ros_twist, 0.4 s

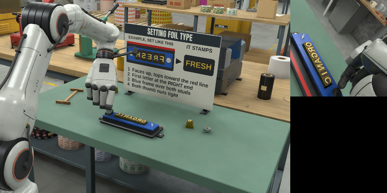R 564 -27 37, 0 1 -100, -93 -37 0, 12, tips 24 43 154, 26 89 156, 9 64 90, -14 60 80, -31 59 72. Base. Camera -450 -521 553, 88 31 -37, 35 -94 4

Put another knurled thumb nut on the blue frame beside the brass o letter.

twist: {linear: {x: -0.005, y: -0.006, z: -0.001}, angular: {x: 0.00, y: -0.01, z: 1.75}}
gripper: {position: 0.018}
thumb: {thumb_x: 0.000, thumb_y: -0.005, thumb_z: 0.000}
index: {index_x: -0.003, index_y: 0.005, index_z: 0.000}
middle: {middle_x: 0.000, middle_y: -0.004, middle_z: 0.032}
ring: {ring_x: 0.000, ring_y: -0.004, ring_z: 0.023}
little: {little_x: 0.001, little_y: -0.007, little_z: 0.024}
cmd_vel: {linear: {x: 0.000, y: 0.000}, angular: {z: 0.000}}
